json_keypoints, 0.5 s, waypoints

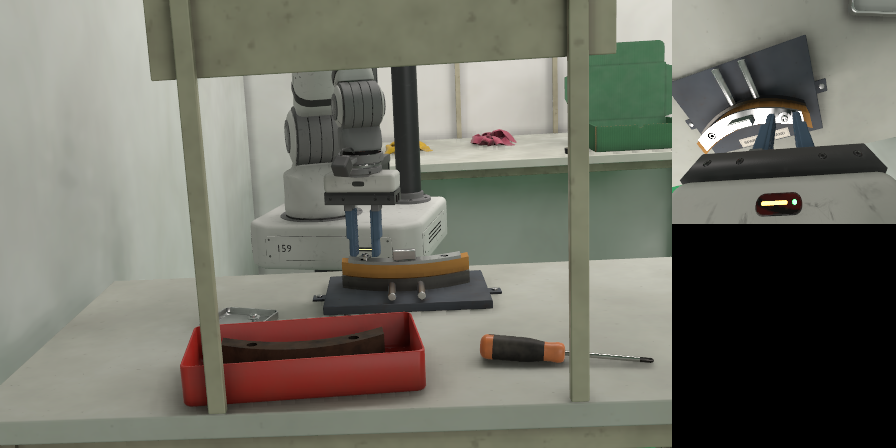R 420 190 927, 0 -1 -100, 4 -100 1, 24. Camera 1737 568 1255, -93 -30 -21, -29 95 -6
{"arm": {"points": [420.2, 190.8, 1046.8, 418.9, 211.8, 926.6, 420.4, 168.0, 926.9]}}

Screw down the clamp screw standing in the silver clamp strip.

{"arm": {"points": [420.2, 190.8, 1046.7, 419.3, 199.9, 926.7, 420.0, 179.9, 926.8]}}
